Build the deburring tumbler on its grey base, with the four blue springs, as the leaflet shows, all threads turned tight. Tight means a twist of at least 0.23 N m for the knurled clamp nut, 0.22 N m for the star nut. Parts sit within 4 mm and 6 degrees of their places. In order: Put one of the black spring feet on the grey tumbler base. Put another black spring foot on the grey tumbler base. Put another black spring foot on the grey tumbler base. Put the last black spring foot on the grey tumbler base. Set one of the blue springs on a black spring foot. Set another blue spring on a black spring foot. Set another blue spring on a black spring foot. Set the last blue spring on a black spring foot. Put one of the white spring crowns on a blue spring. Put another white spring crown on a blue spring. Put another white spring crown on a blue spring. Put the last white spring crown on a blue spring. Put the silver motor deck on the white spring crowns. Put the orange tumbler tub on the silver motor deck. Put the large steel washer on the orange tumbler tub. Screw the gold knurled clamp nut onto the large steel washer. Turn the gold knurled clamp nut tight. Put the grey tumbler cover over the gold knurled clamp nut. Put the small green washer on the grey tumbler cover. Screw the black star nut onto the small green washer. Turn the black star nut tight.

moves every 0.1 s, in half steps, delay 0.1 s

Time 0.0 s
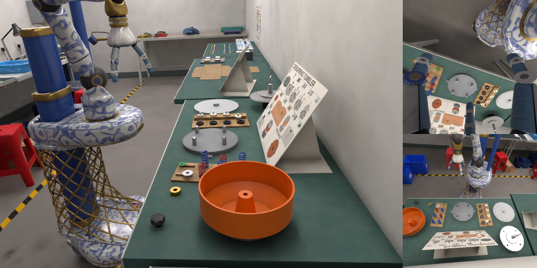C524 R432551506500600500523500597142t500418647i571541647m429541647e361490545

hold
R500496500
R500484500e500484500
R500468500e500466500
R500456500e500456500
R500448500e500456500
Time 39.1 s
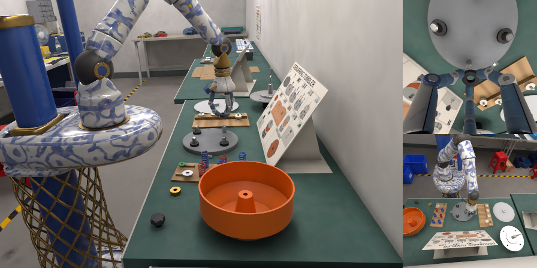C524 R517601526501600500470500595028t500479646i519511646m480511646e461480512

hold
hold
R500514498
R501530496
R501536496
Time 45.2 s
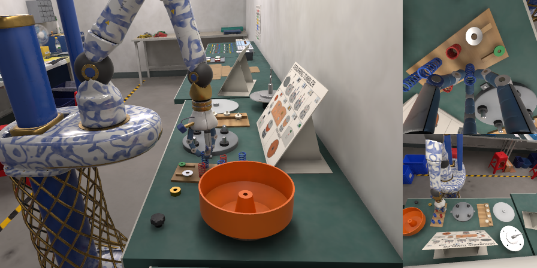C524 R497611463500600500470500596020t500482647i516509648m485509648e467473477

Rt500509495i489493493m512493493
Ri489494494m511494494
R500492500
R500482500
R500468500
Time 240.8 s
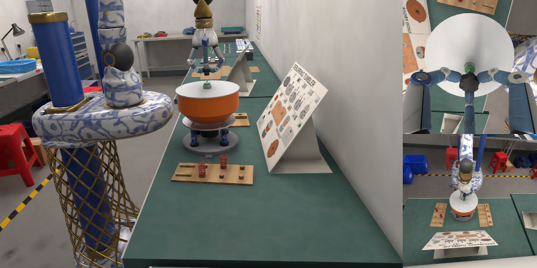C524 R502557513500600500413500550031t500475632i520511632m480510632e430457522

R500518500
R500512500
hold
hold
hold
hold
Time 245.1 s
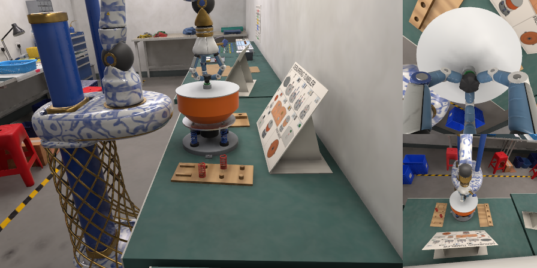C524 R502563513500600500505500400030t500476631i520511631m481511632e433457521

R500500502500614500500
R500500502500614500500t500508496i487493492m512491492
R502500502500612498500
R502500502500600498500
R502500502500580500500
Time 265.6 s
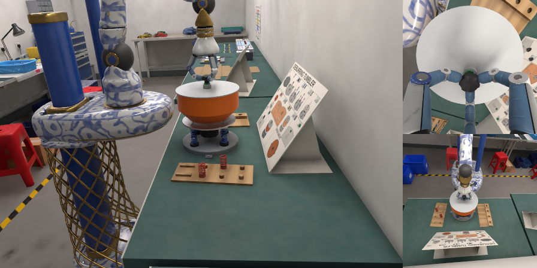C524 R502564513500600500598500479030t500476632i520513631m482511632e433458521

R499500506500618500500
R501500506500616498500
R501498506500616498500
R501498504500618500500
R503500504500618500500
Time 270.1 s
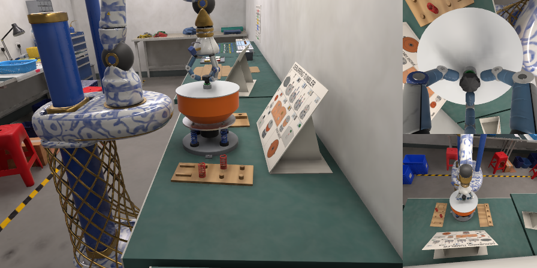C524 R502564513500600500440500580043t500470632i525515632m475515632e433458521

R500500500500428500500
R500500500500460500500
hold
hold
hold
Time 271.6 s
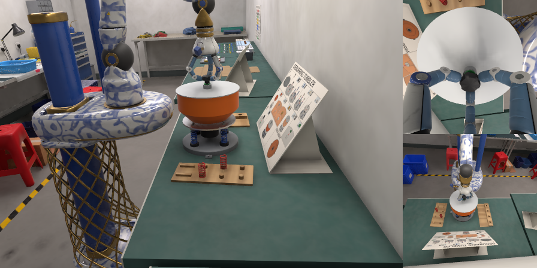C524 R502564513500600500439500580032t500475632i522512632m481512632e434458521

R500498500500618500500m512492492
R500498500500616500500
R500500500500618500500
R500498500500618500500
R498498500500618500500
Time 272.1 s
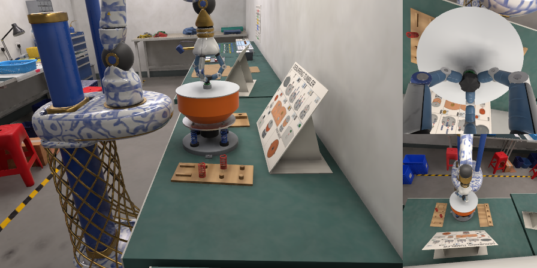C524 R502564513499600500544500590030t500476632i521511631m482511631e434458521

R498500500500618498500
R498500502500616498500
R498498502500616500500
R500498502500618500500
R500500502500618498500
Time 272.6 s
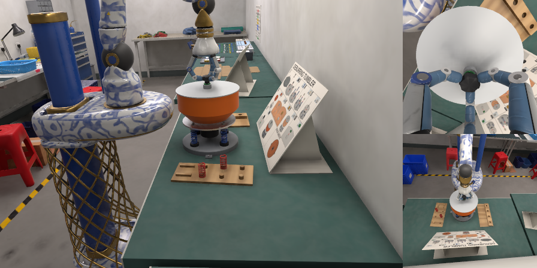C524 R502564513500600500600500501030t500476632i520512631m482511631e434458521

R501500504500618498500
R501498504500616500500
R501500504500618500500
R501500504500618498500
R502498502500618498500
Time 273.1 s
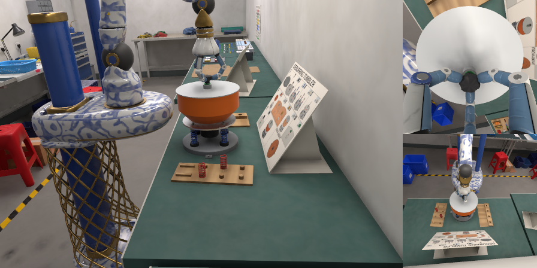C524 R502564513500600500545500411030t500476631i520512631m481512631e434458521

R502500502500616500500
R503500504500618500500
R502498502500618500500
R502500502500618500500
R504500501500612500500
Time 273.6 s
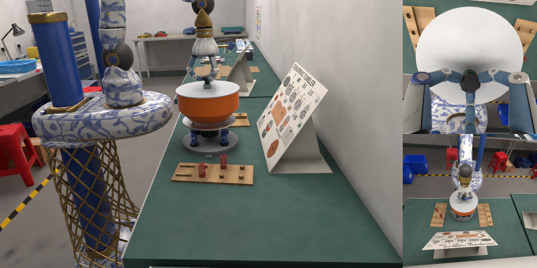C524 R502564513500600500440500420030t500477631i520512631m482512631e433458521

R504498501500596500500
R502500502498574500500
R502500500498542500500
Ri486495493m510490493
hold
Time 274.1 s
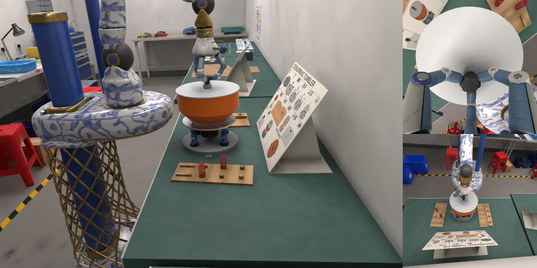C524 R502564513500600500401500484030t500477631i522510631m483513631e434458522

hold
R502498500500508500500t500512494i481493489m513487490
R502498500500514500500t500512493i480493488m514486489
R502500500500510500500
Rt500512493m513485489
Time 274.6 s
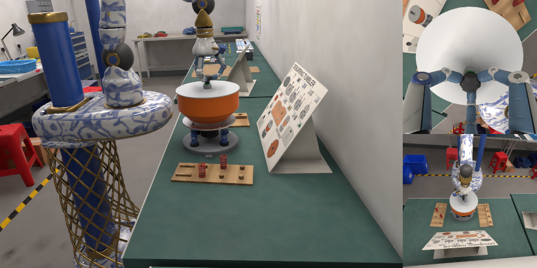C524 R502564513500600499401500489029t500477631i522510632m483513631e434458522

R502498500500502500500
hold
hold
R502498500500508500500
R502498500500514500500
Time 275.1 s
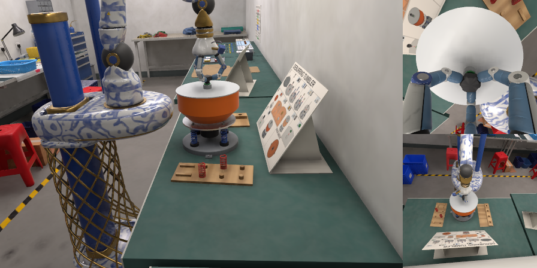C524 R502564513500600499400500491029t500477631i521511632m483513631e434458522

R502500500500512500500
Ri479494488
hold
hold
R502500500500502500500t500506497i489497495m508492495
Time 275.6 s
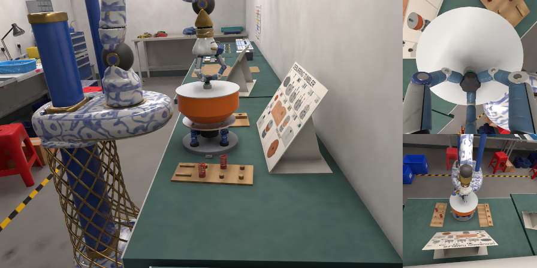C524 R502564513500600500400500498029t500477631i521511631m483513631e434458522

R502500500502504500500t500499500i500499500m501500500
R502498498502506500500i501500500m499500500e502500508
R502496498500504500500t500498500i501501500m499500500e500500508
R502494500t500498500i501501500m499500500e498500509
R502488500t500497500i501501500m498500500e495500505
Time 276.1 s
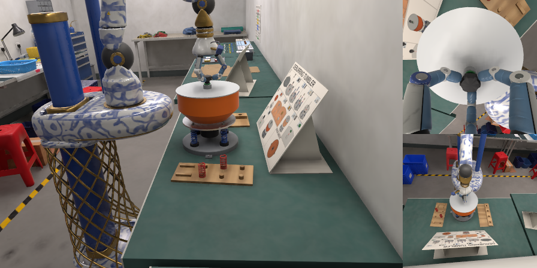C524 R502564513500600500400500501034t500475632i523511632m482515632e434458522

R502484500t500495501i504503500m493501500e492500502
R500486500i504504500m492501500e495500505
R498490500498500502500i502503500m494500500e500500518
R498486500e498500531
R500468500
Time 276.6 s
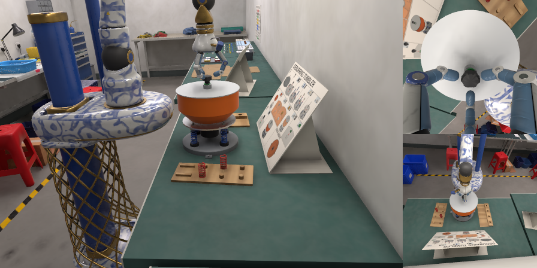C524 R502561513500600500400500501045t500470632i527515632m474516632e432457524

R500440498
R500424500
R500434500500500500500
R500452498
R500466498
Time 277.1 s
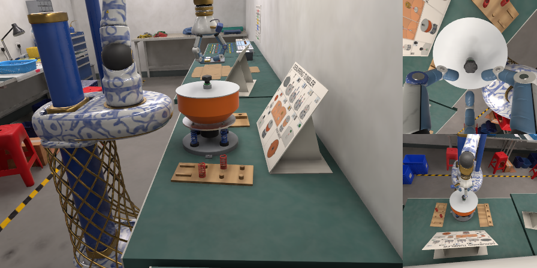C524 R502546513500600499400500501046t500470632i527516632m473515632e429459541

R500480500
R500492498
hold
hold
hold
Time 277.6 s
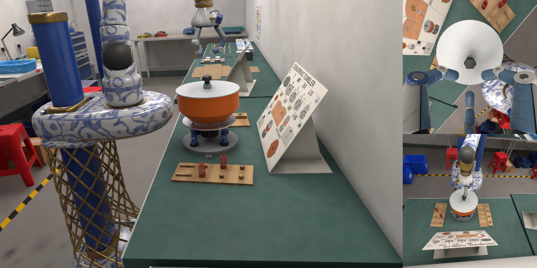C524 R502541513500600499400500501046t500470632i527516632m473515632e428460543

hold
hold
hold
hold
hold
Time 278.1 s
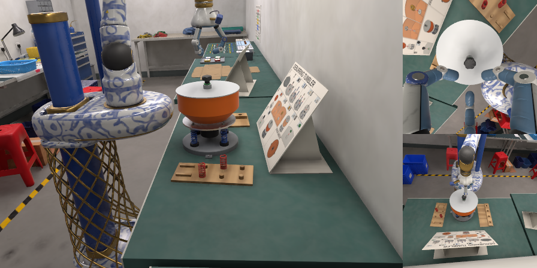C524 R502541513500600499400500501046t500470632i527516632m473515632e429460543

hold
hold
hold
hold
hold
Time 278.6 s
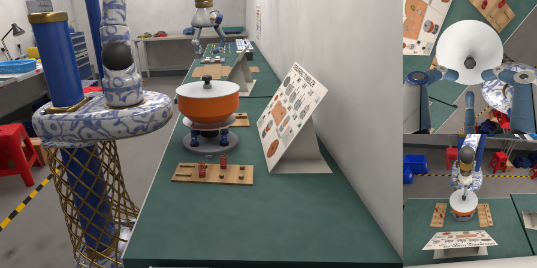C524 R502541513500600499400500501046t500470632i527516632m473515632e429460543

done
